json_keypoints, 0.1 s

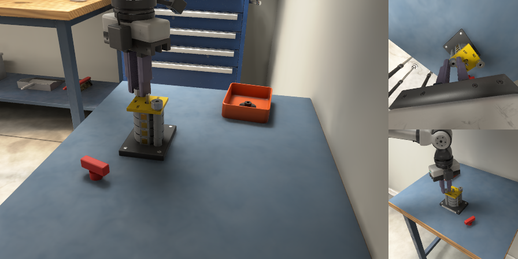R 673 -239 100, 1 0 -100, 62 -78 0, 17. Camera 627 -784 322, 23 84 -49, 97 -25 3
{"arm": {"points": [672.0, -239.4, 219.5, 661.5, -224.4, 99.5, 684.5, -253.3, 99.6]}}

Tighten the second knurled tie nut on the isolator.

{"arm": {"points": [671.3, -240.4, 219.6, 670.6, -229.5, 99.6, 673.6, -249.3, 99.5]}}
